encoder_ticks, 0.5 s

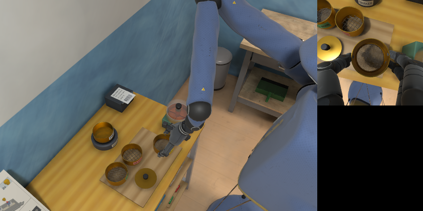R joints 116 -8 -116 130 -62 -22 -67, 518 185 905, 42 16 -89, 36 -93 1, 92, tips 0 -57 177, 15 57 178, -15 57 178. Torso joints 664. Camera 85 732 1999, 42 -49 -76, -75 -66 0
3371,1959,725,3526,1344,1795,1286,92,0,-57,177,15,57,178,-15,57,178,664

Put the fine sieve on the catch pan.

3369,2050,747,3404,1459,1883,892,77,0,-26,172,15,33,176,-15,32,176,665
